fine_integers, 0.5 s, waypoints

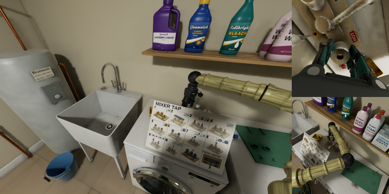R 748 -412 967, -1 0 -100, -31 95 0, 48. Base. Camera 139 -10 1475, 83 -9 -56, -11 -99 0
74798,-41209,96737,4885,-30952,59,4777,0,0,0

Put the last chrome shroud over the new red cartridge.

74800,-41199,96165,4906,-30951,58,3892,81,-5,2
